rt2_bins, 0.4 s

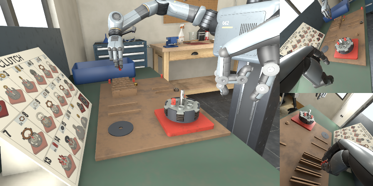R 649 -186 153, 1 0 -100, 41 91 0, 3, tips 17 37 123, 24 58 125, 6 55 124, -13 41 58. L 570 355 187, 0 0 -100, -53 85 1, 21, tips 17 -21 123, 26 -72 125, 6 -44 75, -13 -41 66. Base. Camera 849 541 310, -35 -86 -38, -92 40 -6

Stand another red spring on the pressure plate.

0 111 139 144 128 128 128 255 128 128 128 128 128 128 128 128 128 128 128 128 128 128 128 128 128 128 200 128 128 128 128 128 128 128 128 128 128 128 128 128 128 128
